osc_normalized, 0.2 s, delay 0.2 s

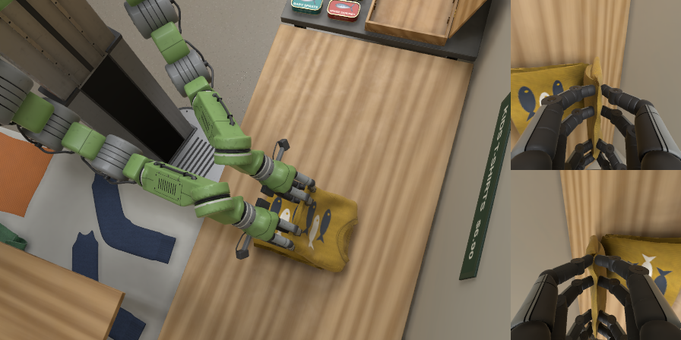R 698 -97 991, 59 14 -79, -77 -19 -61, 0, tips 18 -10 144, 18 6 142, -18 8 143, -18 -9 144. L 672 15 992, 59 14 -79, 77 19 61, 3, tips 18 12 145, 18 -7 142, -18 -8 143, -18 12 145. Base. Camera 865 -171 2052, -30 15 -94, 81 56 -17

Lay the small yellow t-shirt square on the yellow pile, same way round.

[-0.069, -0.021, -0.060, 0.007, -0.021, 0.000, 1.00, 0.000, 0.000, 0.000, 0.000, 0.000, 0.000, 0.000, 0.000, 0.000, 0.000, 0.000, 0.000, -0.069, -0.020, -0.061, 0.002, -0.026, 0.006, 1.00, 0.000, 0.000, 0.000, 0.000, 0.000, 0.000, 0.000, 0.000, 0.000, 0.000, 0.000, 0.000, 0.000, 0.000, 0.000]
